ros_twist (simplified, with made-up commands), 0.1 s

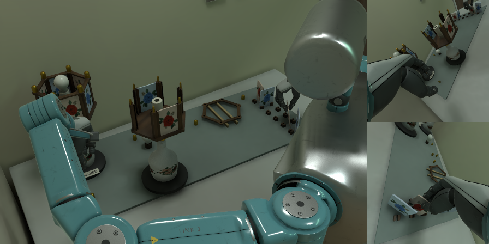R 320 -506 84, -9 -3 -100, 93 35 -9, 0, tips 15 39 124, 24 52 125, 7 53 125. L 579 220 313, 0 0 -100, -50 87 0, 34, tips 15 -22 124, 24 -71 125, 7 -71 125. Base. Camera 2 682 927, 43 -67 -60, -86 -51 -5

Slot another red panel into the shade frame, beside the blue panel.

right_twist: {linear: {x: -0.006, y: 0.002, z: 0.054}, angular: {x: 0.00, y: 0.00, z: 0.00}}
right_gripper: {position: 0.000}
right_thumb: {thumb_x: 0.000, thumb_y: 0.000, thumb_z: 0.000}
right_index: {index_x: 0.000, index_y: 0.000, index_z: 0.000}
right_middle: {middle_x: 0.000, middle_y: 0.000, middle_z: 0.000}
left_twist: {linear: {x: 0.000, y: 0.000, z: 0.000}, angular: {x: 0.00, y: 0.00, z: 0.00}}
left_gripper: {position: 0.034}
left_thumb: {thumb_x: 0.000, thumb_y: 0.000, thumb_z: 0.000}
left_index: {index_x: 0.000, index_y: 0.000, index_z: 0.000}
left_middle: {middle_x: 0.000, middle_y: 0.000, middle_z: 0.000}
cmd_vel: {linear: {x: 0.000, y: 0.000}, angular: {z: 0.00}}
